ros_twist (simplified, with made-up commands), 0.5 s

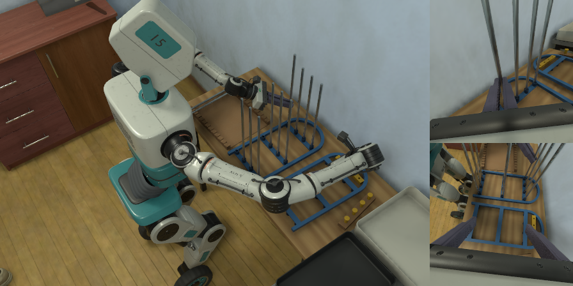R 476 -444 958, 2 54 -84, 100 -4 -1, 128. L 618 -65 865, 74 -52 -43, -57 -82 0, 8. Base. Camera -246 -1008 2189, 29 56 -78, 84 -54 -8

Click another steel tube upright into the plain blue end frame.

right_twist: {linear: {x: 0.000, y: 0.000, z: 0.000}, angular: {x: 0.00, y: 0.00, z: 0.00}}
right_gripper: {position: 0.128}
left_twist: {linear: {x: -0.002, y: 0.000, z: -0.056}, angular: {x: 0.00, y: -0.01, z: 0.00}}
left_gripper: {position: 0.000}
cmd_vel: {linear: {x: 0.000, y: 0.000}, angular: {z: 0.000}}
